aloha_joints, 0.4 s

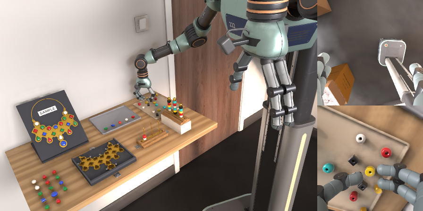R joints -2 43 64 46 -70 25, 363 -564 26, 0 0 -100, 73 -68 0, 20, tips 0 -19 130, 12 18 130, -12 18 130. L joints 16 99 128 -73 97 -52, 349 383 496, 0 0 -100, 0 -100 0, 126, tips 0 75 145, 12 -74 147, -12 -74 147. Torso joints 896. Base. Camera 630 745 739, -22 -84 -49, -95 29 -8
[0.282, 1.732, 2.242, -1.270, 1.693, -0.904, 1.00, 0.000, 0.075, 0.145, 0.012, -0.074, 0.147, -0.012, -0.074, 0.147, -0.027, 0.742, 1.124, 0.807, -1.219, 0.431, 0.16, 0.000, -0.019, 0.130, 0.012, 0.018, 0.130, -0.012, 0.018, 0.130, 0.896, 0.000, 0.000, 0.000]

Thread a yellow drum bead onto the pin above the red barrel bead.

[0.281, 1.733, 2.242, -1.269, 1.692, -0.905, 1.00, 0.000, 0.075, 0.145, 0.012, -0.074, 0.147, -0.012, -0.074, 0.147, -0.020, 0.728, 1.104, 0.793, -1.209, 0.423, 0.16, 0.000, -0.019, 0.130, 0.012, 0.018, 0.130, -0.012, 0.018, 0.130, 0.896, 0.000, 0.000, 0.000]
